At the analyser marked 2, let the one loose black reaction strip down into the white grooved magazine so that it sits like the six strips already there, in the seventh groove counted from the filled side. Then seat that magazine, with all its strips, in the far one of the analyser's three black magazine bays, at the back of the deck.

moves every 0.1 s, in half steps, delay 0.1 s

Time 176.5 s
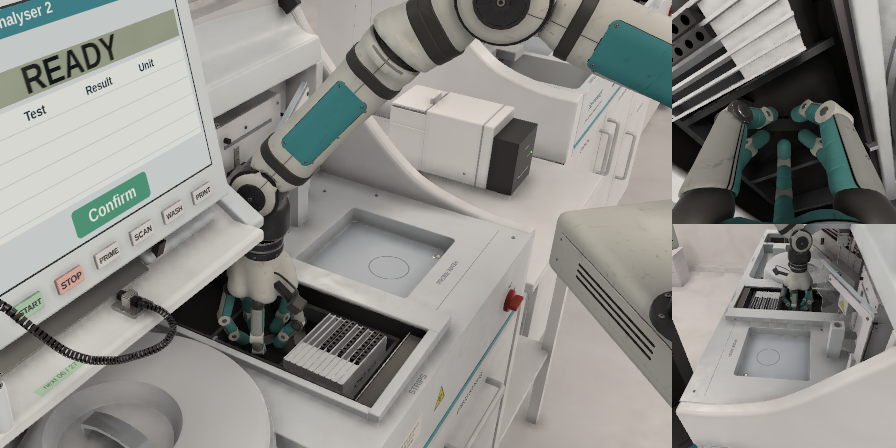C531 R481695492500600500407500537035t500474647i526492647m515522647r486519647l474493647e550559470

Ri501500500m497495500r503496500l505501500
Rm497495500r503496500l506501500
Rm497494500r503496500l506501500
Rm497494500r503496500l506501500
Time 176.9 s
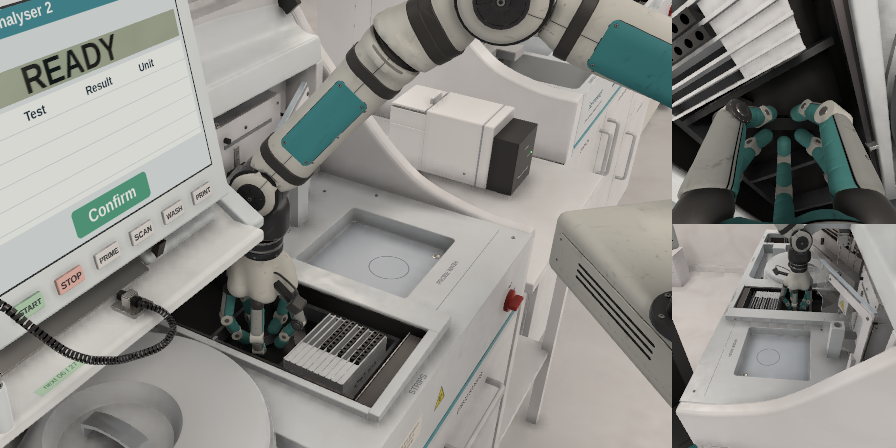C531 R481695492500600500407500537029t500472647i526491647m512518647r489515647l478494647e550559470

Rm496494499r503495500l507501499
Rm496493499r503495500l507501499
Rm496493499r503495500l507501499
Rm497493499r504495499l507501499
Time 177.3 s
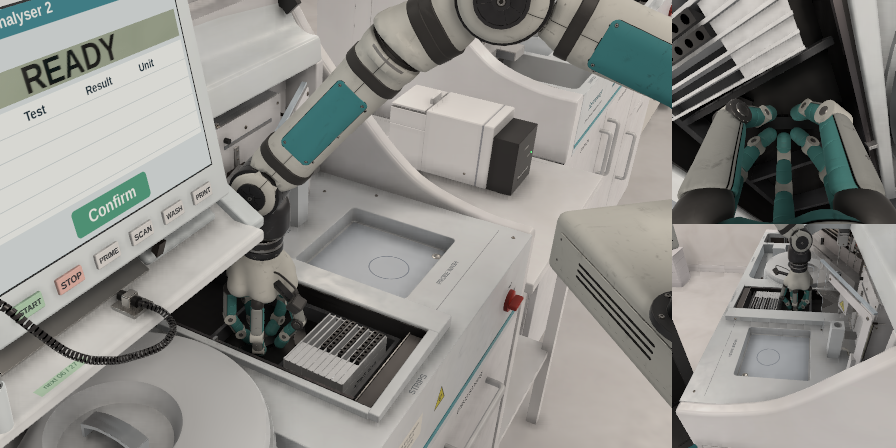C531 R481695492500600500407500537022t500472647i526490647m508514648r493510647l483496648e550559470

Rm496493499r505494502l508501499
Rt500501499m495491500l508501498
Rm495491500l509502498
Rl510503500
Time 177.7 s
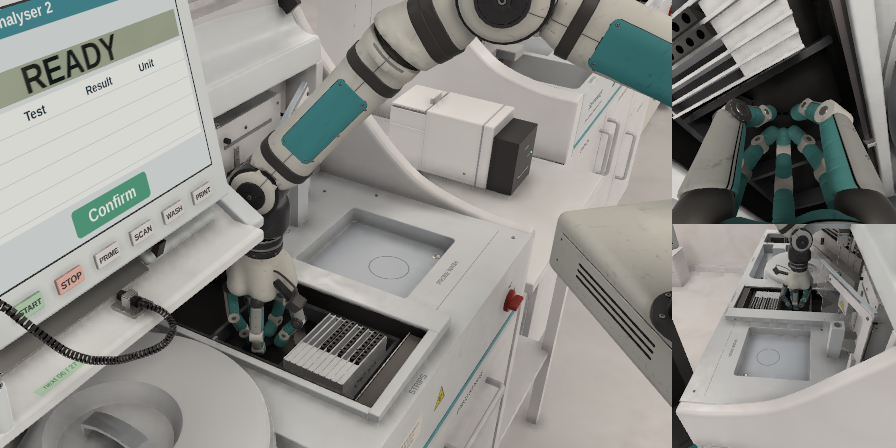C531 R481694492499600500407499537016t500472647i527490647m507510650r496505650l487496649e550558470

Rt500502499i497502498m495493496r504496497l510504499
Rt500505498i492504497m493490492r508492495l510504493
Rt500508497i488505495m490487490r509489493l513505489
hold
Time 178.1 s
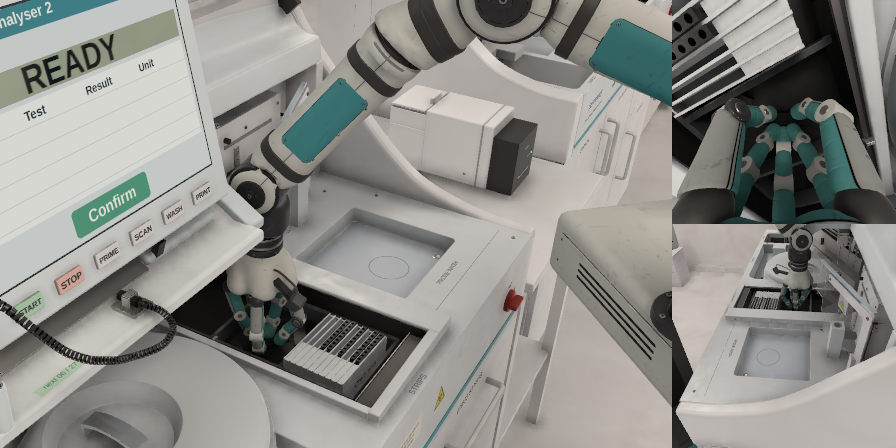C531 R481694492499600500407499537013t500472647i527490647m507508651r497504650l489495651e550558470

Rl512506491
hold
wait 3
R504498499
R504490499
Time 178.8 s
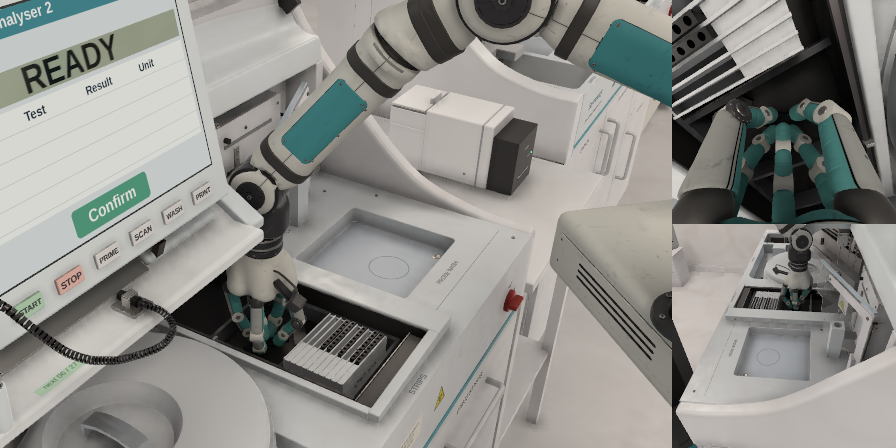C531 R481694491500600500407500537010t500474646i525489647m506508650r501497646l488496648e550559470

R504478501
R504468501
R504464501
R504466499
